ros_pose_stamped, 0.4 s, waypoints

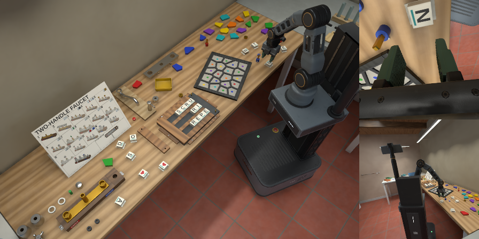R 65 -331 82, 1 0 -100, -42 91 -1, 45. Base. Camera 1080 772 1419, -20 -54 -82, -93 37 -1
pose: {position: {x: 0.0655, y: -0.3310, z: 0.0823}, orientation: {x: -0.217, y: 0.976, z: -0.003, w: 0.004}}
gripper: {position: 0.0450}
base: {forward: 0.0000, left: 0.0000, turn_left: 0.000}

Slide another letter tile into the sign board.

pose: {position: {x: 0.0428, y: -0.3308, z: 0.0698}, orientation: {x: -0.218, y: 0.976, z: -0.002, w: 0.000}}
base: {forward: -0.0001, left: 0.0000, turn_left: 0.000}
